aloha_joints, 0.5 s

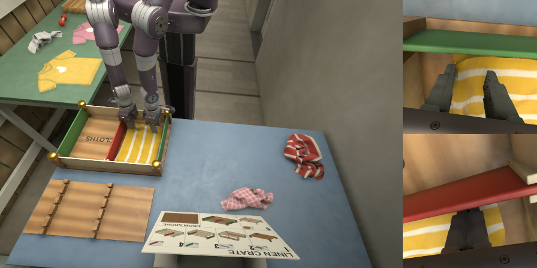R joints -22 74 63 31 -27 6 -45, 396 -63 842, 13 0 -99, -99 -7 -13, 3. L joints -22 71 53 50 -24 3 -39, 378 68 860, 6 0 -100, 99 10 6, 40. Torso joints 992. Base. Camera 861 390 1644, -55 -10 -83, -27 96 6
[-0.381, 1.238, 0.928, 0.866, -0.410, 0.059, -0.675, 0.42, -0.391, 1.286, 1.098, 0.536, -0.469, 0.106, -0.785, 0.03, 0.992, 0.000, 0.000, 0.000]

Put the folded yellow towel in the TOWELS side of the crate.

[-0.368, 1.416, 0.413, 1.316, -0.216, -0.005, -0.868, 0.42, -0.391, 1.285, 1.101, 0.535, -0.470, 0.106, -0.783, 0.00, 0.992, 0.000, 0.000, 0.000]
